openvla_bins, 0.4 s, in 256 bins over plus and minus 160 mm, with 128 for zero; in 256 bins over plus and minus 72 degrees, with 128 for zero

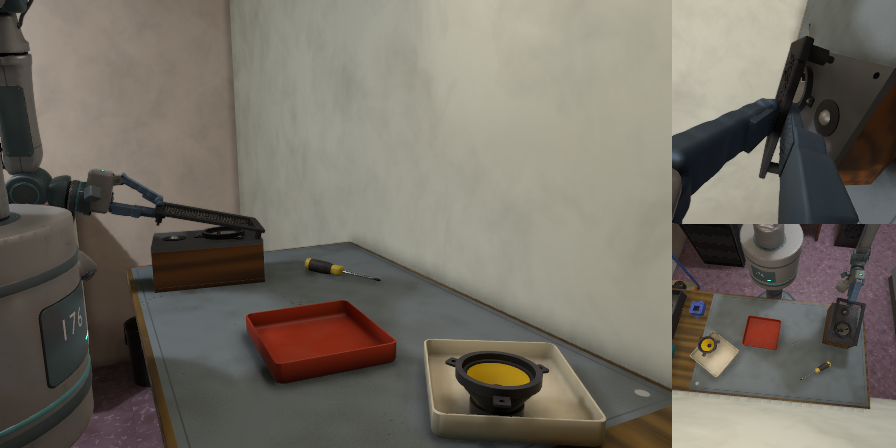R -370 -29 1121, 93 16 34, -21 97 12, 7. Base. Camera 1140, -2 -98 -19

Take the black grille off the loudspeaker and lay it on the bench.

132 117 127 126 127 134 0 128 128 128
